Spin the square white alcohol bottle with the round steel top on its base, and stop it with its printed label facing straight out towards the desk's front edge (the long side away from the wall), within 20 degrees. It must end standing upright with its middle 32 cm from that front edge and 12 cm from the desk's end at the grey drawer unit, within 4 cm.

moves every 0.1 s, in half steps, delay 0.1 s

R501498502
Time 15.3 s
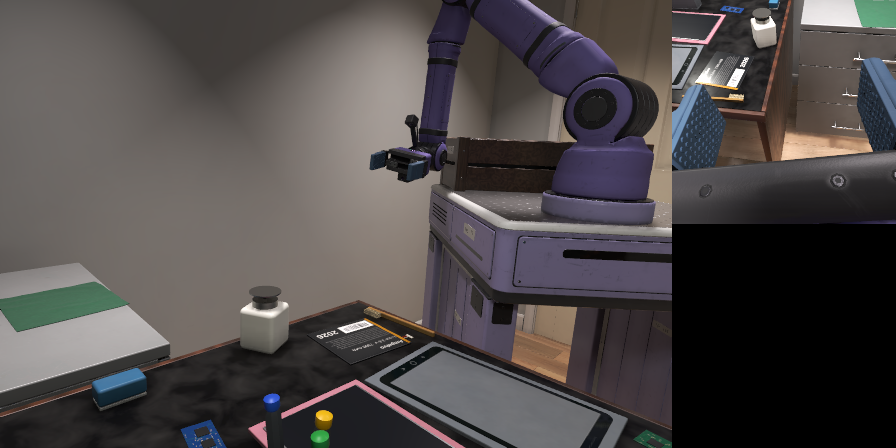C511 R529513508438513423422484560094e572403533

R499500496502502499500
R494500487503506497500
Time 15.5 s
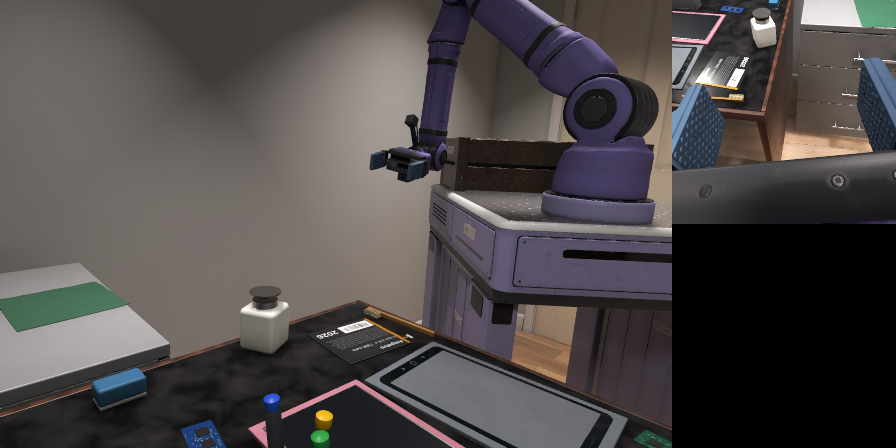C511 R529513508437514423422484561094e572403533

R484500472505510496500
R471502457509516492500
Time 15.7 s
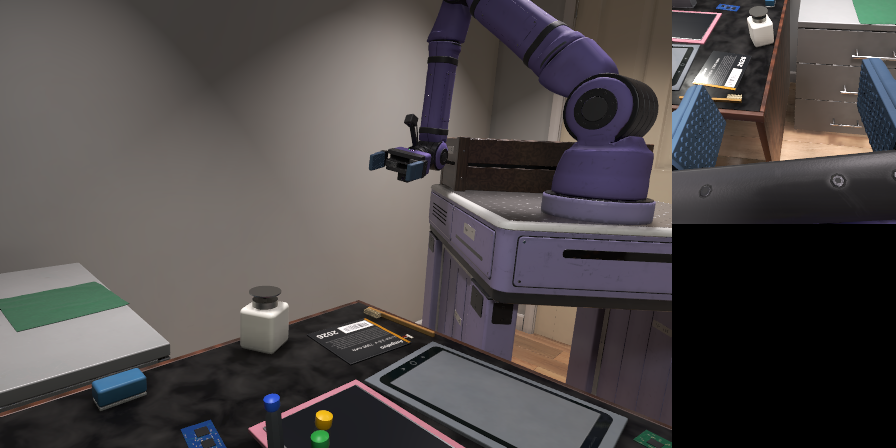C511 R526514504434517427425485564094e571402531

R459502437514522488500
R451504421517524486500
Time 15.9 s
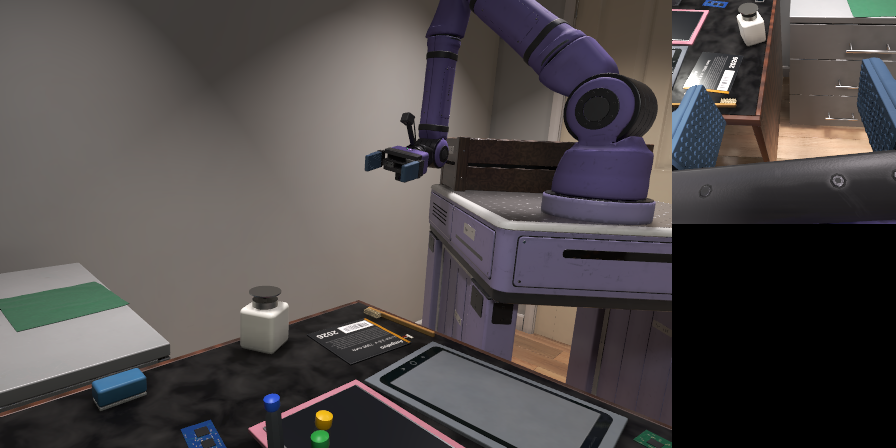C511 R522514498430522432429484568094e568399525

R443508406519524479500
R437510396519524476500e467462400
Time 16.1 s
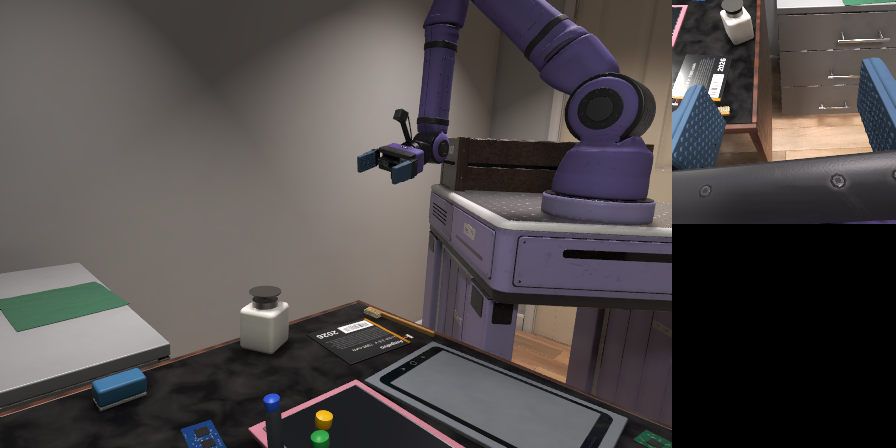C511 R516515489426532440434485573094e565395516

R436512389519520476500e468466393
R438514387519516473500e469470387
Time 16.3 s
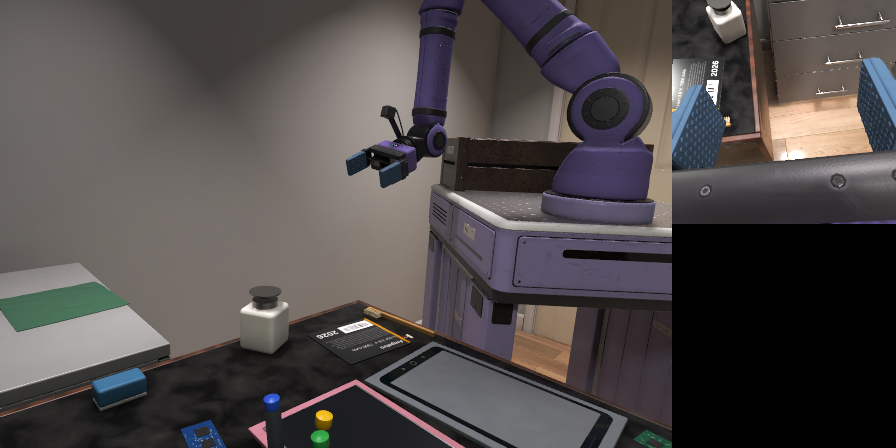C511 R508516476425543449438485577094e561392504

R436514389516510473500e471478390
R436516386516504473500e474486396
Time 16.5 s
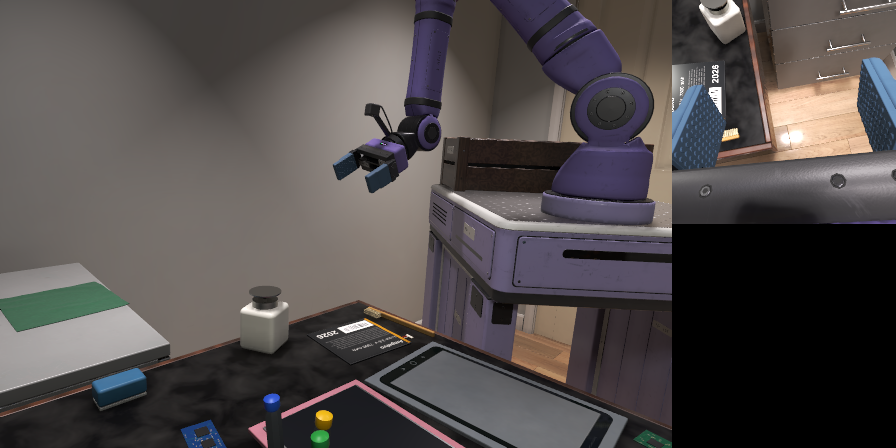C511 R501518464429553455440487579094e558389492

R439522389516498473500e472496408
R440524391516492473500e470506423
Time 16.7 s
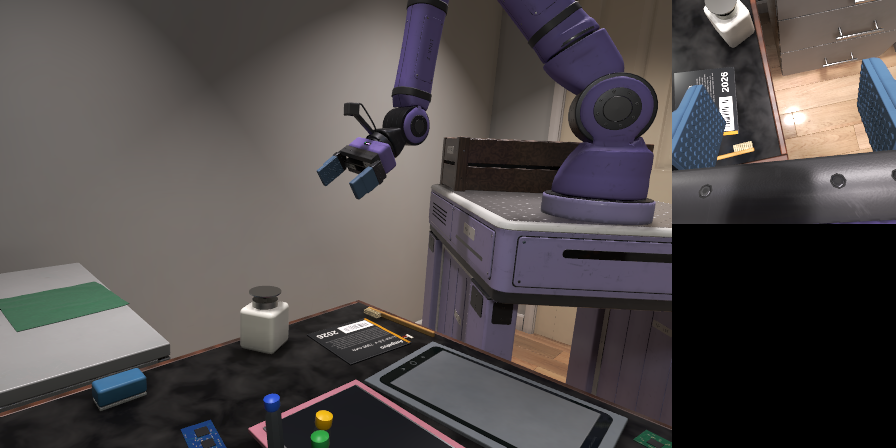C511 R494521452435563458438488578094e554389482

R440528391516486473500e462518438
R442534389516480473500e454532455
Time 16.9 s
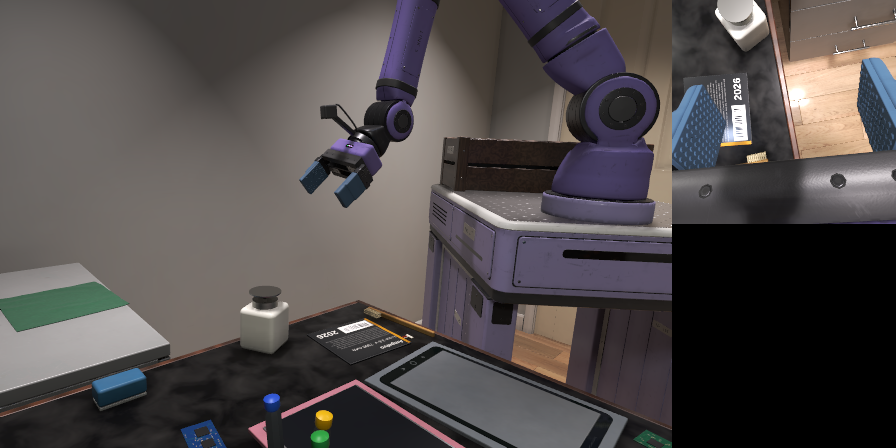C511 R488524439444572459433490574094e550391475

R444544392518474474500e440552483
R447552395519468476500
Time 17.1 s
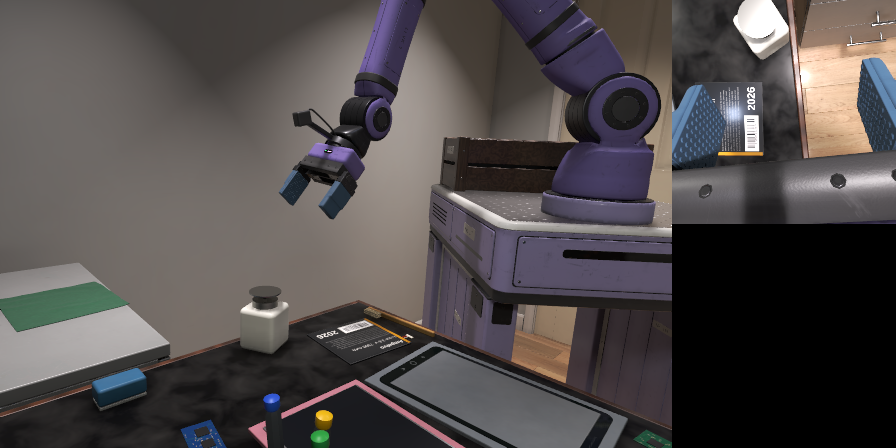C511 R481529427456580459426493567094e544396473

R454560410519464479500
R459568422519464479500
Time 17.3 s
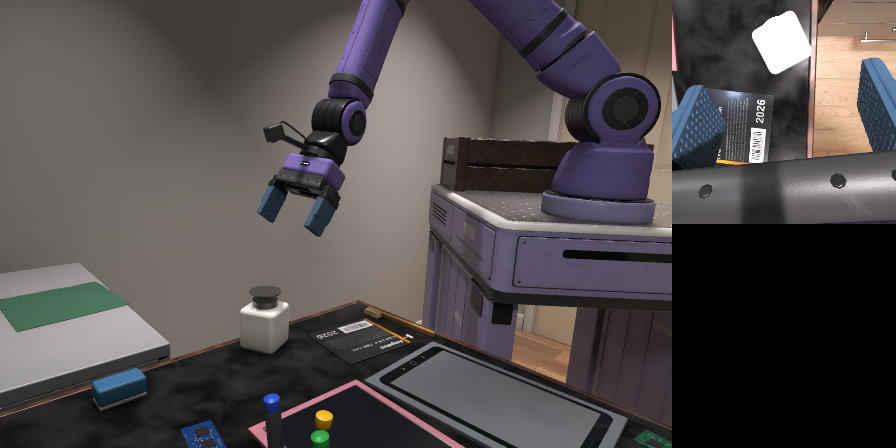C511 R476536416468586460417495556094e535407477

R467564444515466484500e425626554
R479558463514470488500
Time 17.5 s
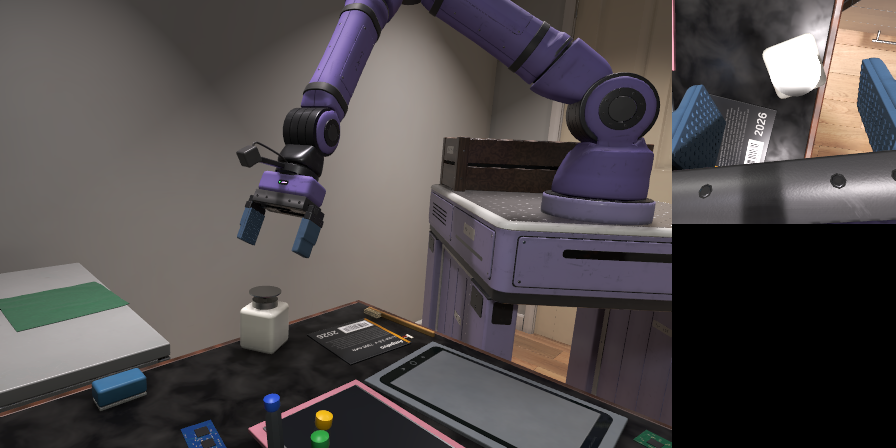C511 R472545408481591463409498542094e526421483

R492544478509478492500
R497530490506486495500
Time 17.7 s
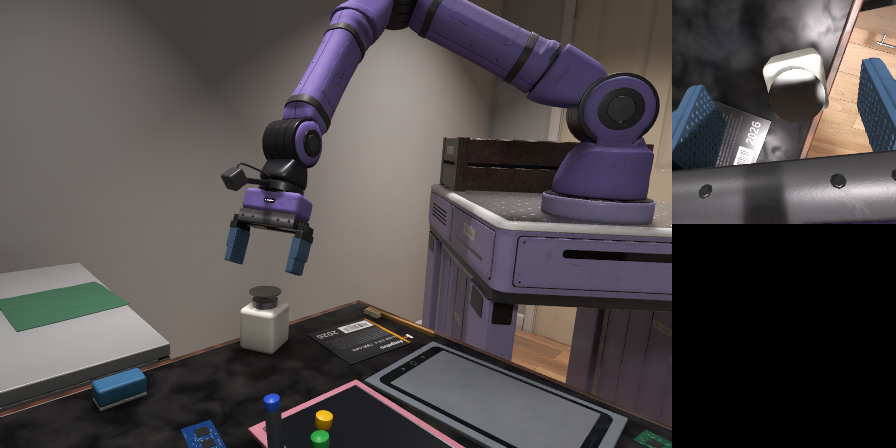C511 R471549406486592465407499536094e522429484

R500516497503492497500
hold
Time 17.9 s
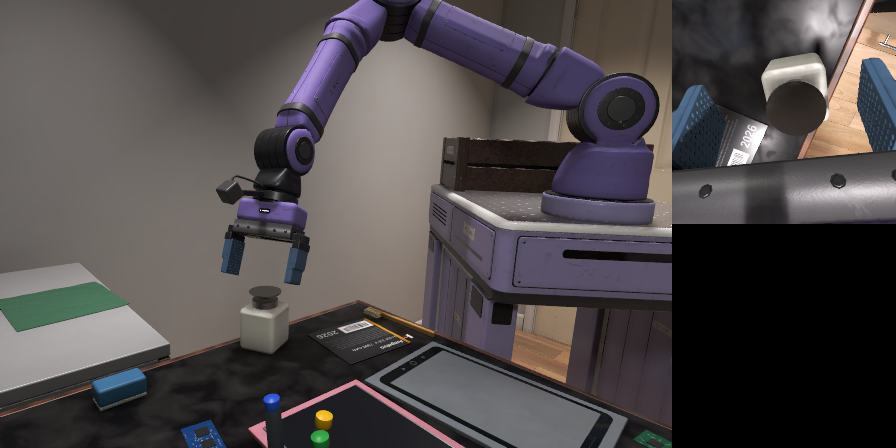C511 R471551406488593466406500533094e521432485

hold
hold
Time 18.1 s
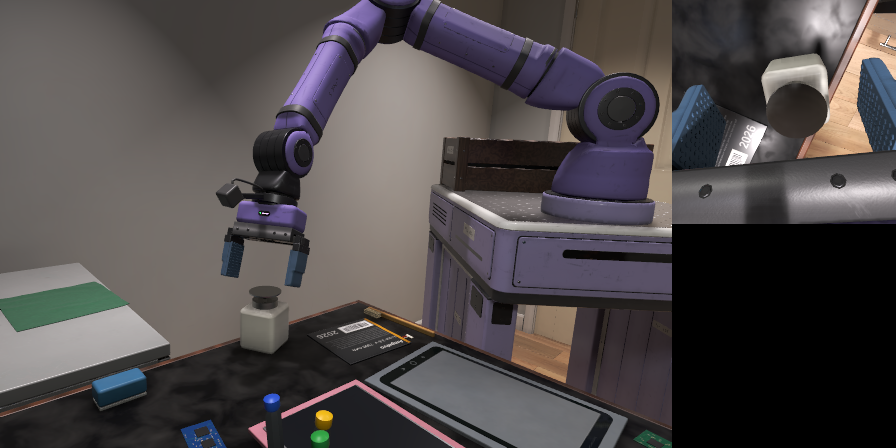C511 R471552406488593466406500533094e521432485

hold
R501496502
R503496503
R503496503
hold
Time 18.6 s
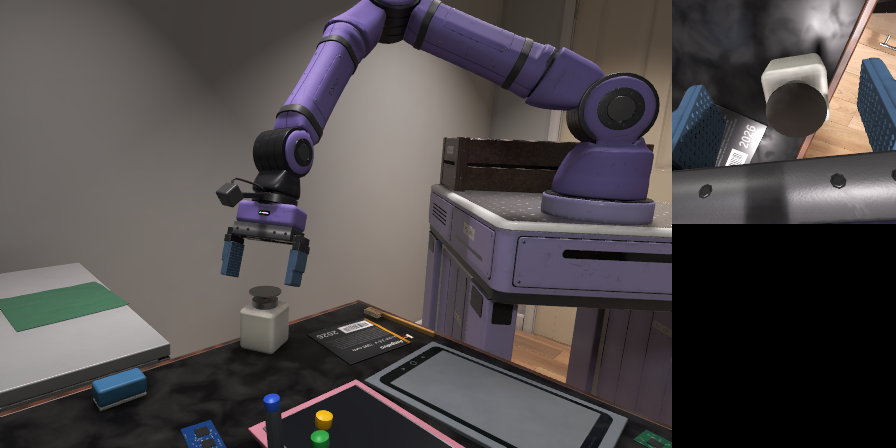C511 R471551406488593466406500533094e521432485

hold
R504504505
R504514507
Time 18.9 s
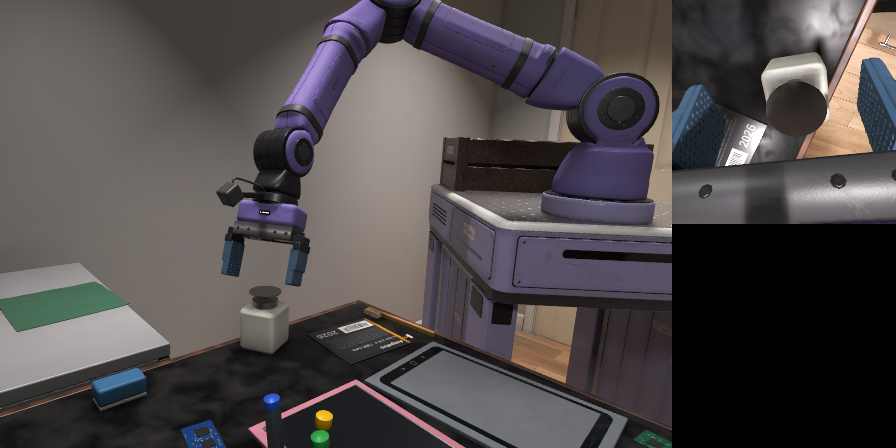C511 R471551406488593466406500533094e521432485

R503526513502500499500
R504534517
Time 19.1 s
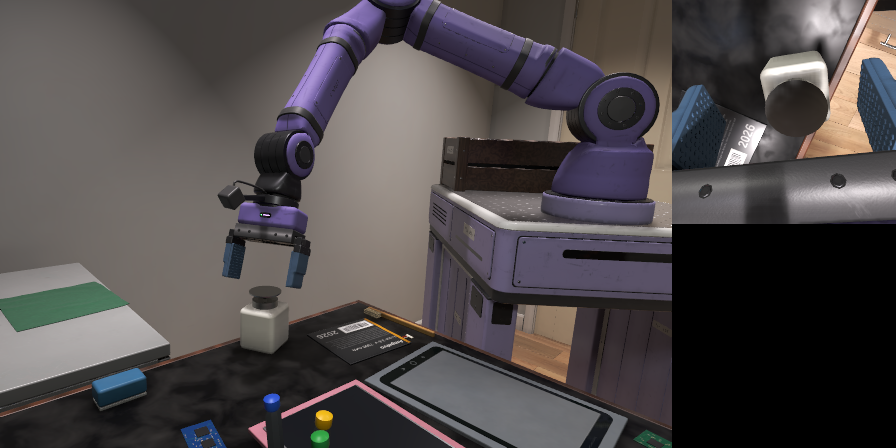C511 R471554407488593466406500533094e520434485

R506538519503500500500
R506538519503500500500
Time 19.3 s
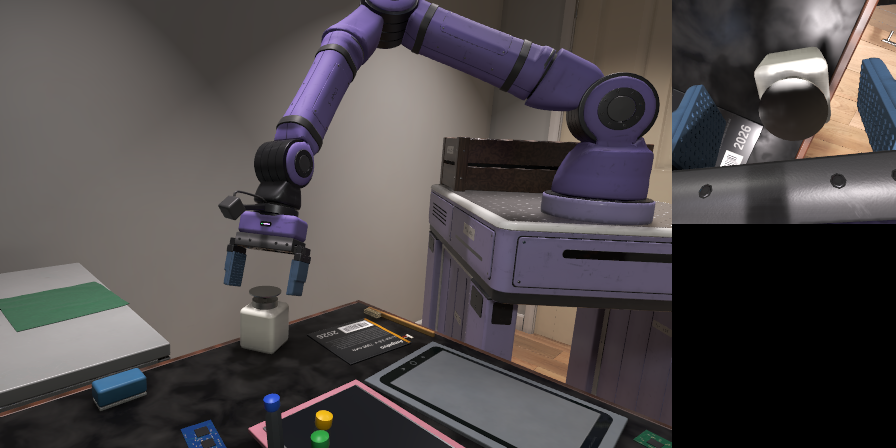C511 R471558409489594466406500533094e519436485

R506536516503502500500
R503532513
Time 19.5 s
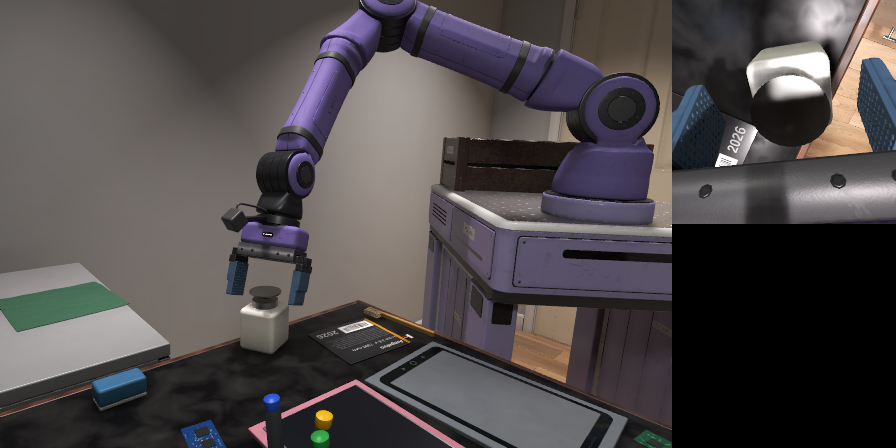C511 R472563411489594468406500533094e518438484

R504526507
R502520506500500500460
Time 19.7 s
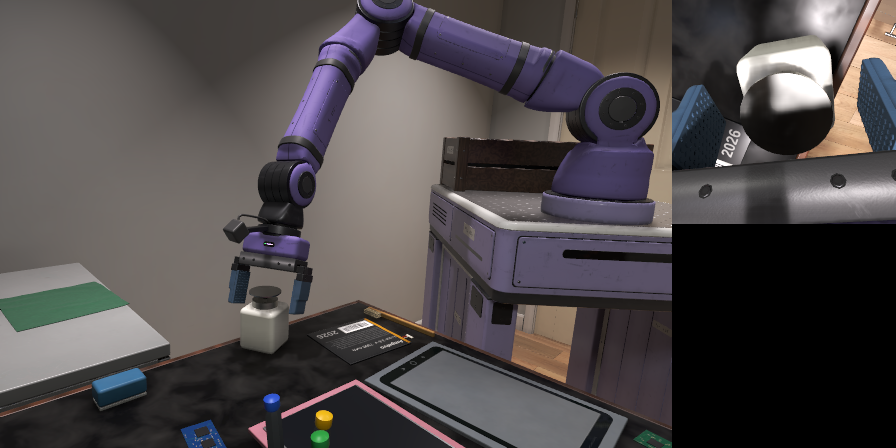C511 R472566412488594468406500534094e517440483

R504512505500500500460
R503506503500500500460
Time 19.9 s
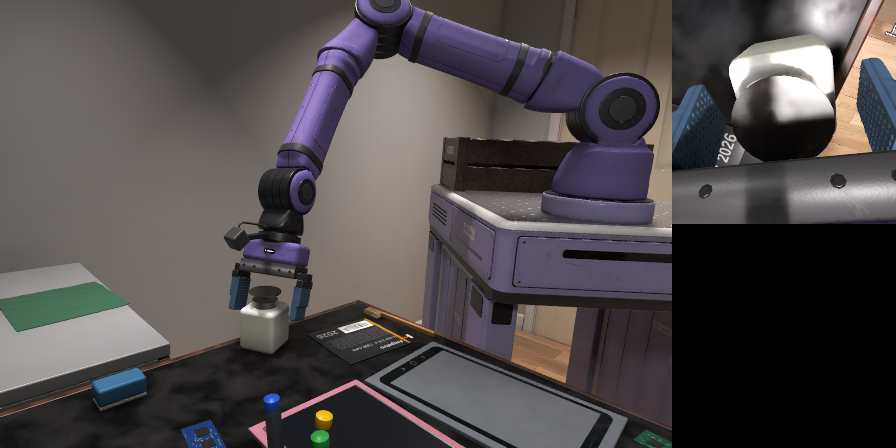C511 R472569412489594468406500534063e517441483

R503500503500500500460
R501500502500500500490
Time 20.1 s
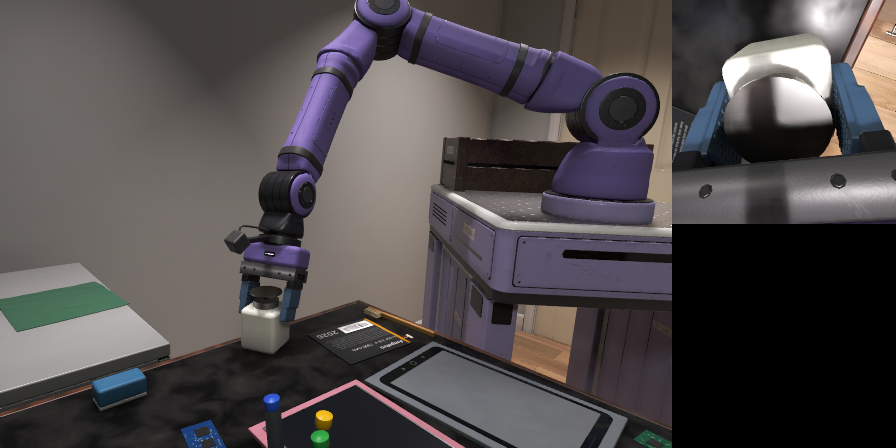C511 R472569412489594468406500533060e517441483

R501500502500500500490
R503500500500500500490
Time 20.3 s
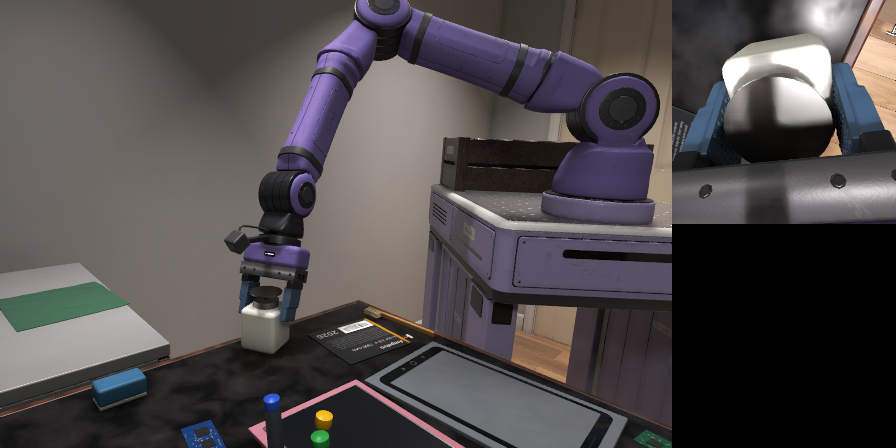C511 R472569412489594468406500533060e517441483

hold
hold
R503502497500506500500
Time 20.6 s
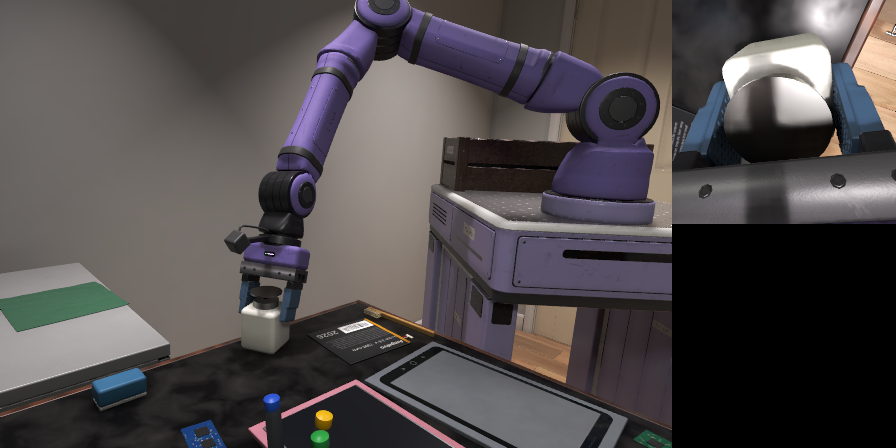C511 R472569412489594468406500533060e517441483

R505502493500516500500
R505502485502530499500
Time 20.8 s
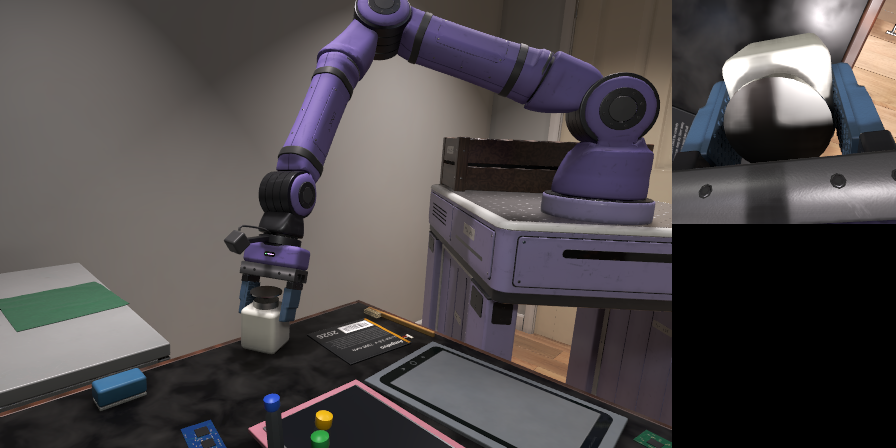C511 R472569412488594469407500537060e517439479

R507502478502544499500
R508502472500554500500
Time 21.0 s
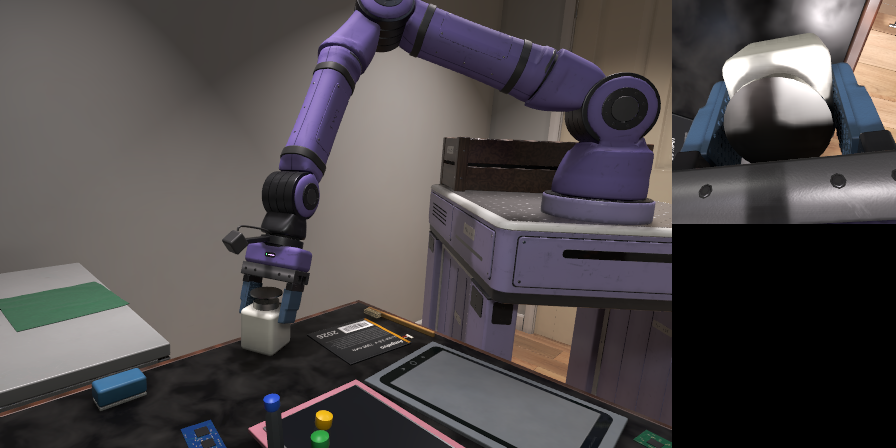C511 R473569410483594471413500549060e518433467

R508502472500558500500
R508502472502560499500
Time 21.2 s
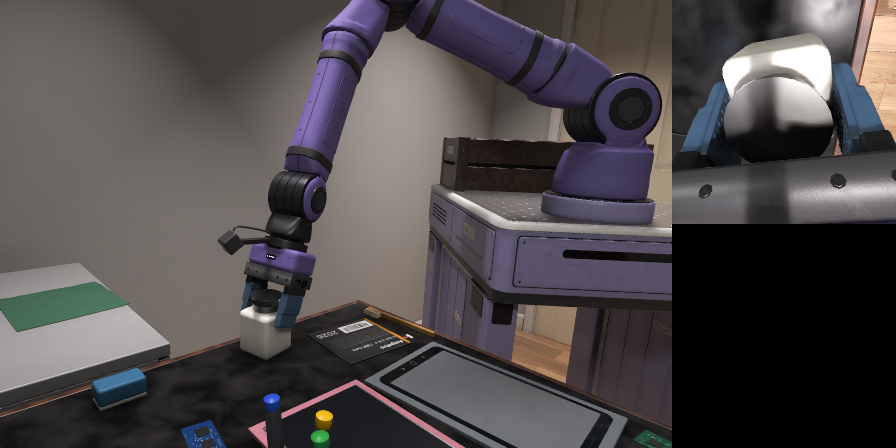C511 R473569406477594476428500569060e521428449

R506502474502562499500
R508502472500564500500
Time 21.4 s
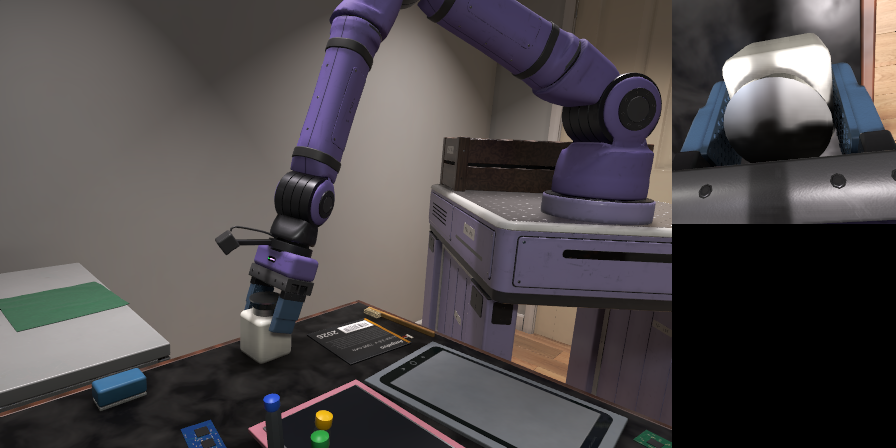C511 R474569404473594480441500580060e526426433

R508502472500568500500
R508502472500570500500
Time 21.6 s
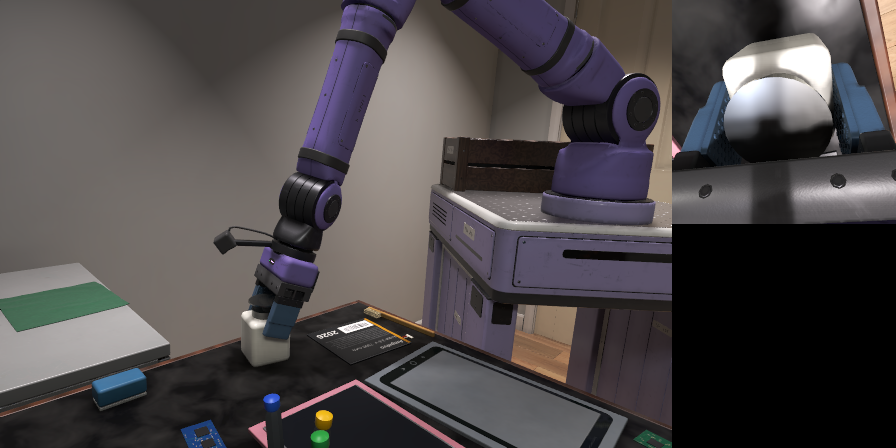C511 R474569400468594489468500595060e531426418

R508502472499572498500e543516405
R509502471499572498500e534516429
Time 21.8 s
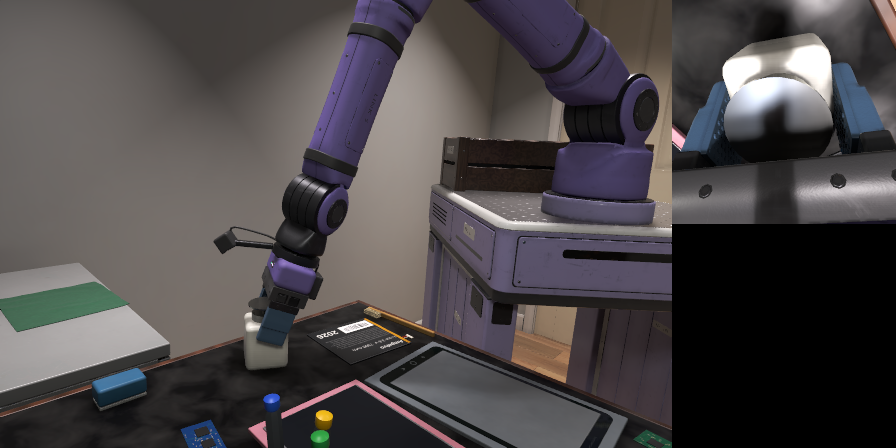C511 R475569398467594496487500599060e536427408

R508502475500570500500e521516453
R508502475499572498500e508516475
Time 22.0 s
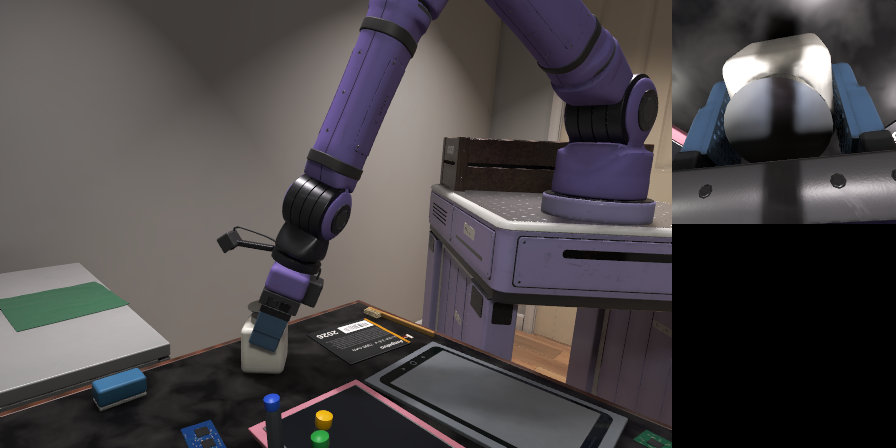C511 R475569395466594505513500599060e539428402

R506502479499570498500e496516493
R507502481499564498500e488516505
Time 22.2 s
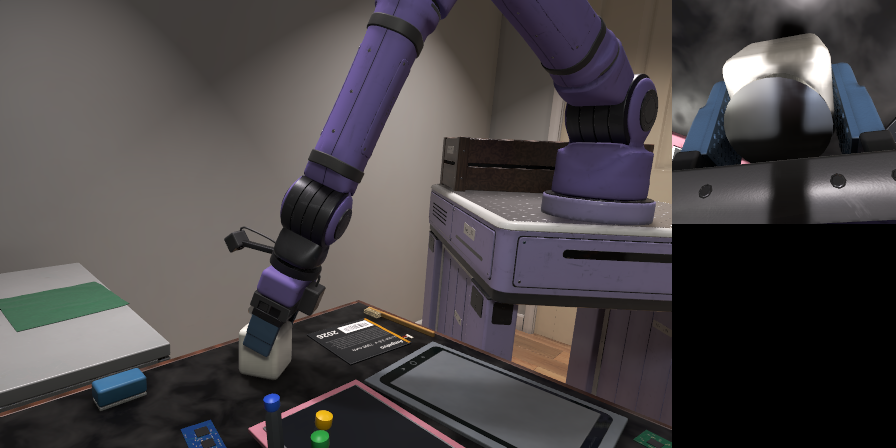C511 R475569393469594514539500592060e540430400

R504502486499556498500e480514517
R502502490500542500500e480512520
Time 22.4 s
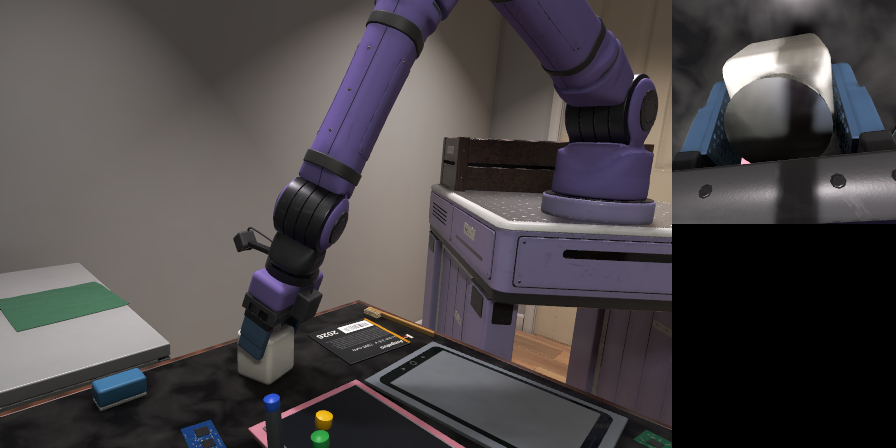C511 R476569391473594520559500581060e538431401

R503502495500528500500
R503502497500516500500
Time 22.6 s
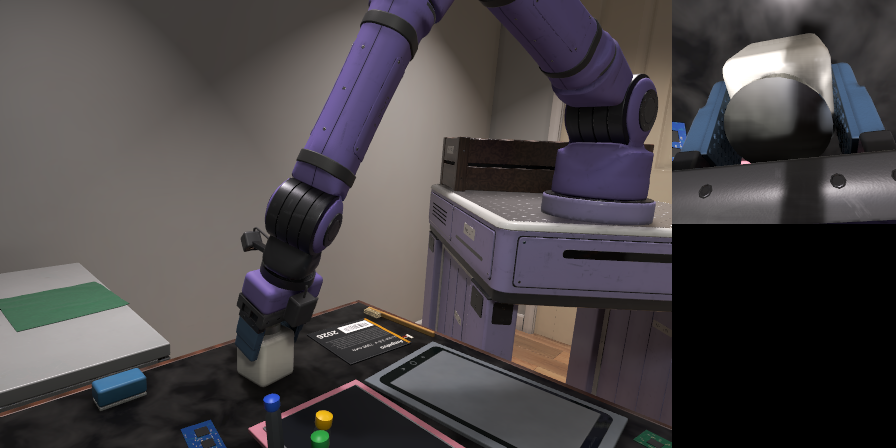C511 R476569390476594524570500572060e537432403

hold
hold
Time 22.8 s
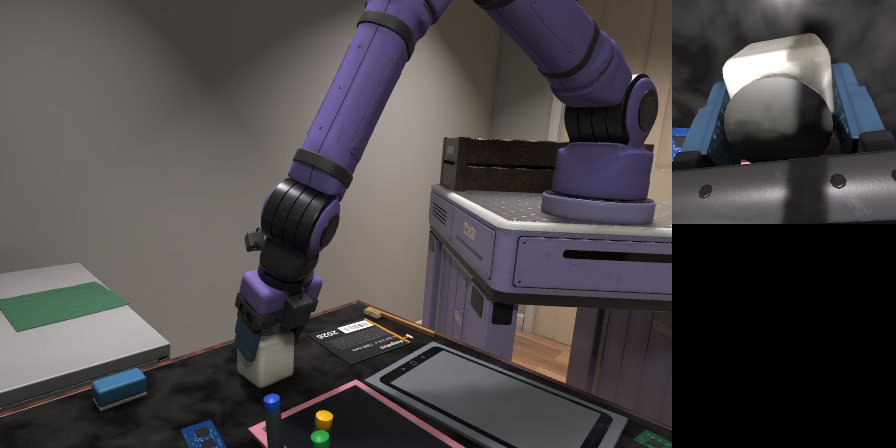C511 R476569389477594525573500569060e537432403

R501500502500500500534
R501498502
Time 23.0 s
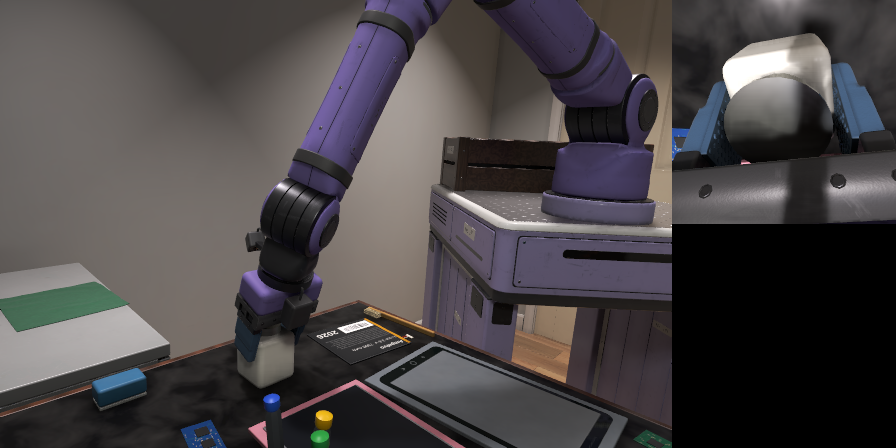C511 R476569389477594525573500569060e536432403

R501496502
R503492503
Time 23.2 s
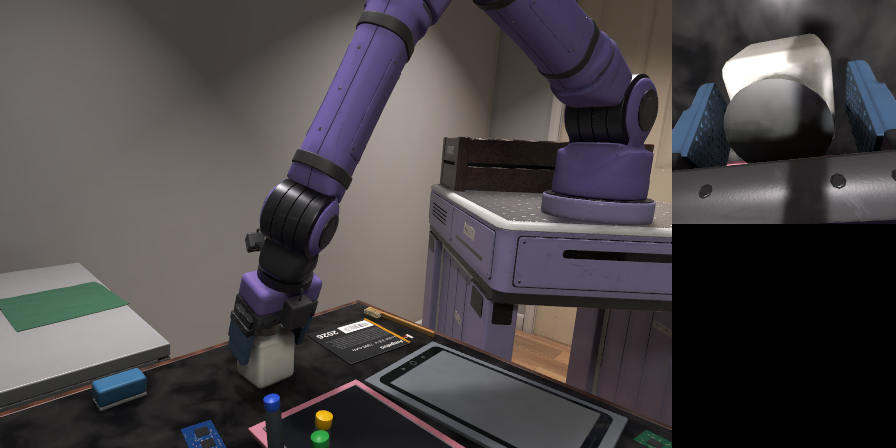C511 R476569389477594525573499569094e536432403

R501486502
R503476500497500500500
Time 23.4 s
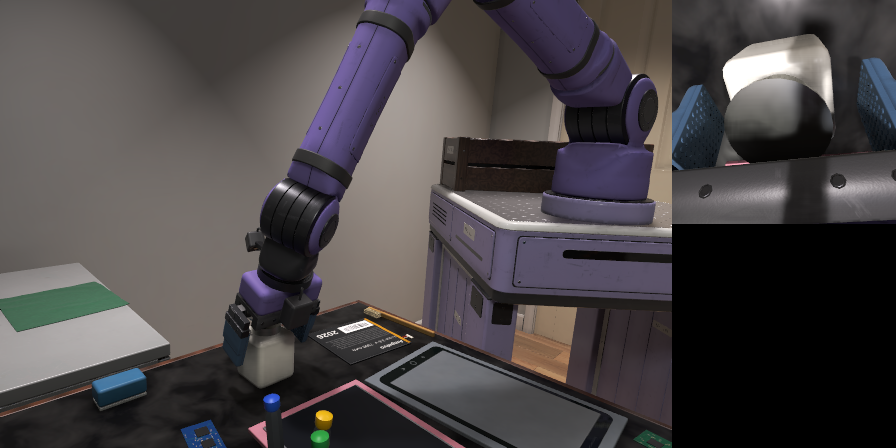C511 R476568390477594525573499569094e537431403

R506454498493500501500
R508432493489498502500
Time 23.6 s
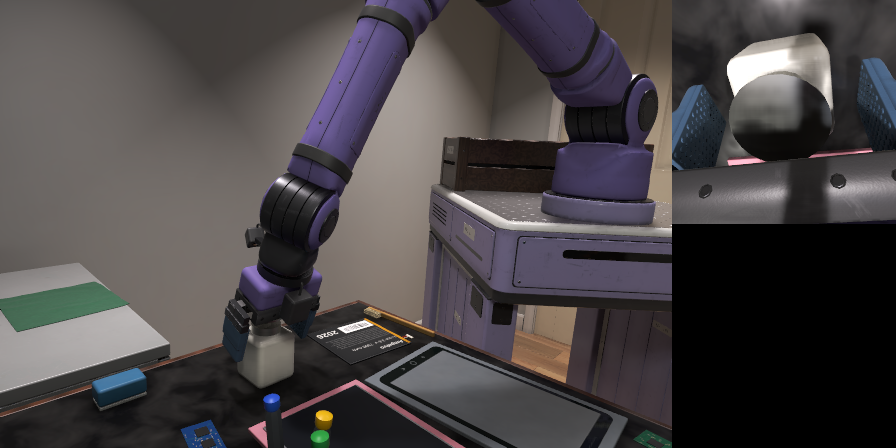C511 R476565389477594524573500569094e538428405

R513418484480494501500e511430556
R520416477476494500500e509426572
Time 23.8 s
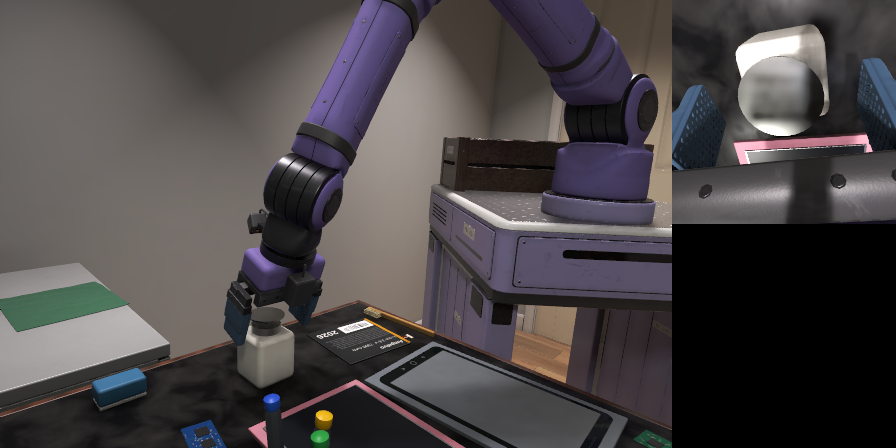C511 R477557388476595518572505569094e539420411

R528420468474494501500e515432564
R536426456473492502500
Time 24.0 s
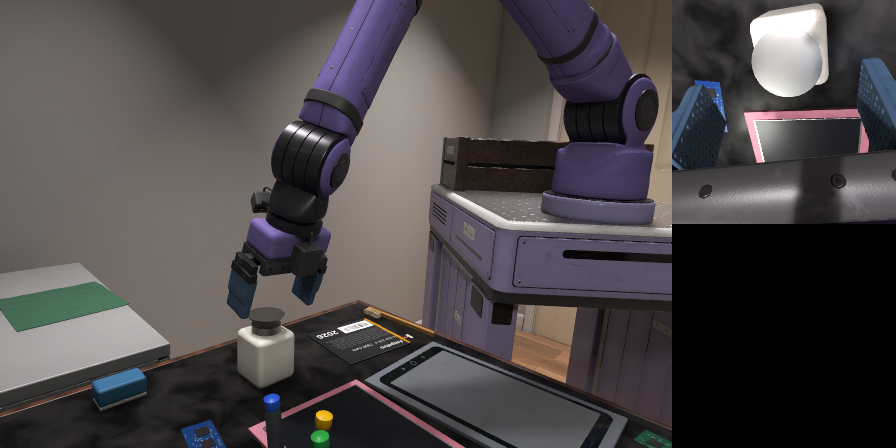C511 R479548385476597509570511570094e541412418

R541444452474492501500
R542458451477494501500
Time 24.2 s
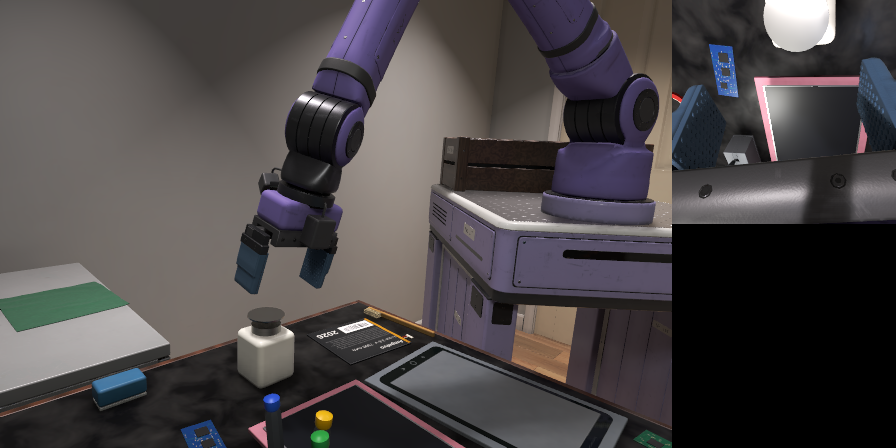C511 R483541380474597498568519571094e544407421

R533474464484496500500
R524484476490498501500
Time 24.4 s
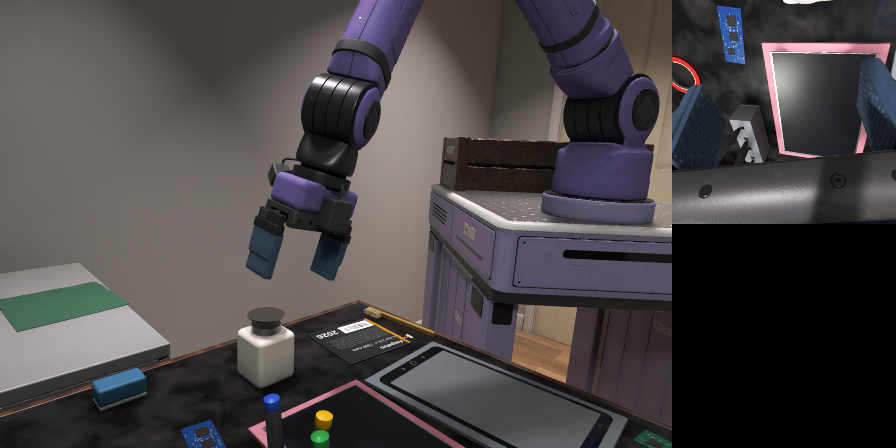C511 R487538374474596491566525571094e545404422

R509492492
R506496498497500500500
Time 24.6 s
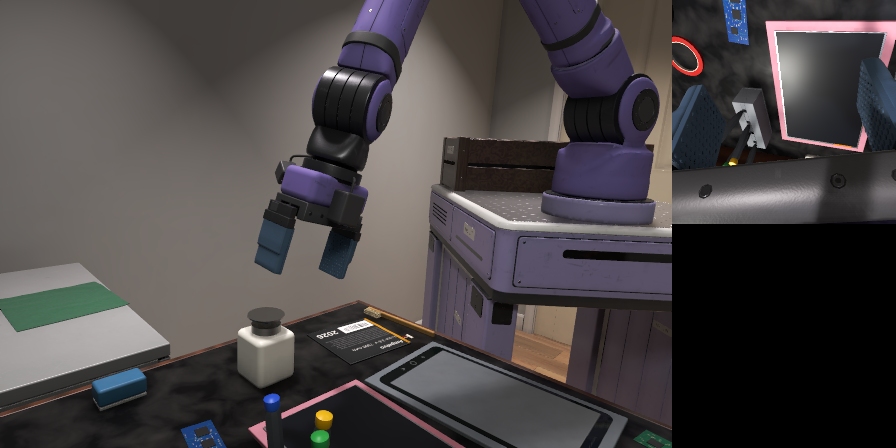C511 R489537372474596488566527570094e546404422

hold
hold
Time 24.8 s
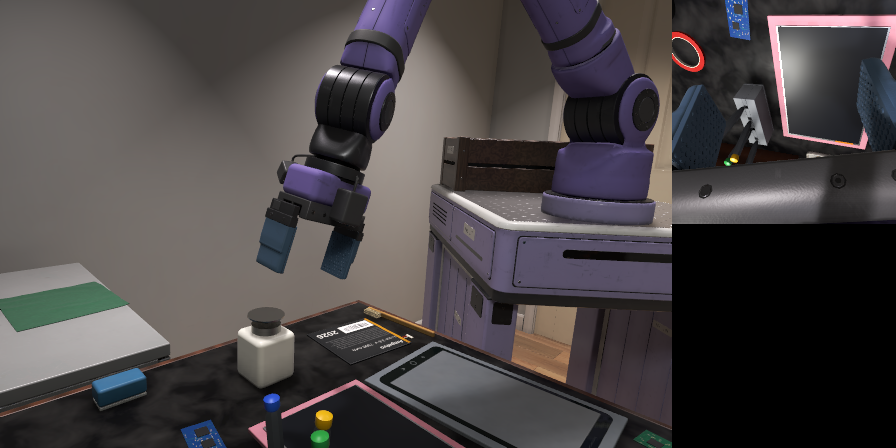C511 R489537372474596487566527570094e546404422

hold
hold
